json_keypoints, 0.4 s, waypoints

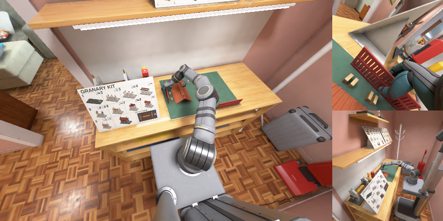R 583 -17 48, 1 12 -99, 9 99 12, 19, tips 13 23 104, 18 55 106, 4 55 105. Base. Head -15 58. Camera 7 140 716, 51 -14 -85, -26 -97 0
{"arm": {"points": [581.2, -31.8, 167.5, 580.8, -36.5, 46.0, 584.2, 2.3, 50.8], "thumb": [12.6, 23.4, 104.3], "index": [17.7, 55.2, 105.5], "middle": [3.7, 55.4, 104.9]}, "base": [0.0, 0.0, 0.000], "head": [-0.261, 1.011]}

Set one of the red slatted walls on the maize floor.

{"arm": {"points": [581.1, -31.8, 167.7, 581.2, -31.2, 46.9, 583.7, -3.1, 50.4], "thumb": [12.6, 28.4, 104.3], "index": [17.7, 47.5, 105.1], "middle": [3.7, 51.3, 104.9]}, "base": [0.0, -0.2, 0.000], "head": [-0.259, 1.005]}
